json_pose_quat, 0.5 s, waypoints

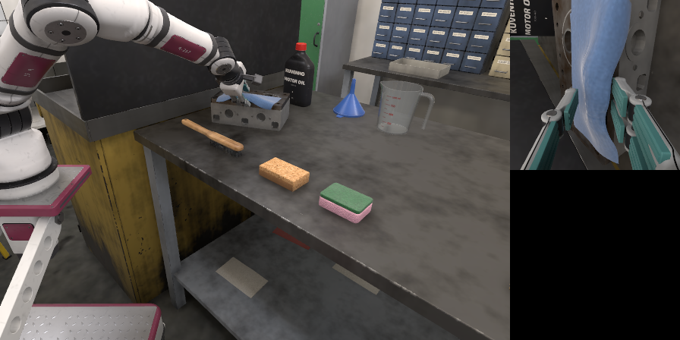R 599 -570 970, 75 -24 -62, -59 19 -78, 37. Camera -402 -585 1281, 86 -2 -50, -2 -100 1
{"arm": {"position": [0.599, -0.570, 0.970], "rotation": [0.258, -0.531, 0.726, -0.352], "gripper": 0.037}}

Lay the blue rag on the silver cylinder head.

{"arm": {"position": [0.594, -0.569, 0.964], "rotation": [0.260, -0.531, 0.725, -0.355], "gripper": 0.013}}
